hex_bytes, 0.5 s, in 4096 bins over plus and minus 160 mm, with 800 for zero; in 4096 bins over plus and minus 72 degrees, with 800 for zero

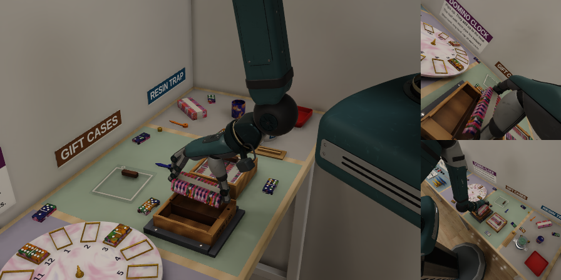R -26 524 724, -14 99 6, -88 -15 44, 96, tips 15 -15 122, 20 105 124, 5 103 126. Base. Camera 599, 0 50 87, 100 0 0

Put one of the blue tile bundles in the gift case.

8077E68EB80082D848133800800800800800800800800800800800800
